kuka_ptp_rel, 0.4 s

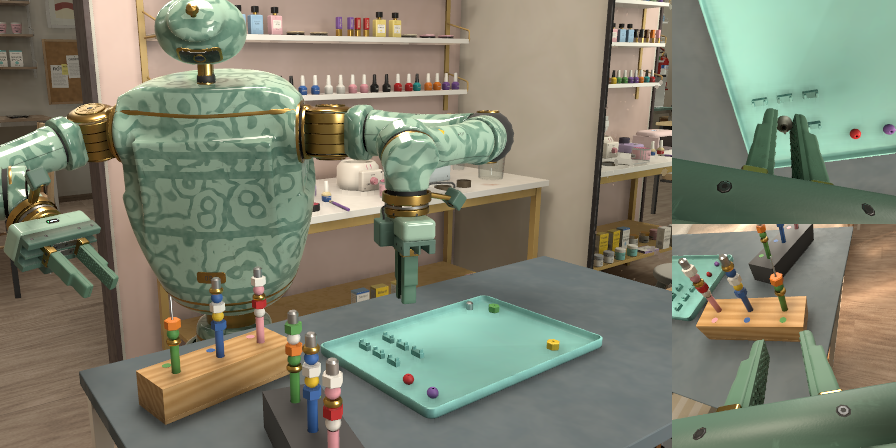R joints 85 39 -74 101 -110 43 -17, 602 -20 142, 39 77 -50, 89 -45 1, 30. L joints 104 72 -90 108 127 -112 0, 473 389 91, -1 1 -100, 95 31 -1, 14. Torso joints 229. Base. Camera 1378 374 410, -97 -9 -23, -9 100 -1

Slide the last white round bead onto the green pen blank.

R: PTP_REL {A1 -0.08, A2 0.02, A3 -0.02, A4 0.05, A5 -0.08, A6 -0.06, A7 0.06}
L: PTP_REL {A1 5.03, A2 -15.57, A3 -0.11, A4 -8.69, A5 6.32, A6 -5.06, A7 9.80}
L: GRIP(0.1)
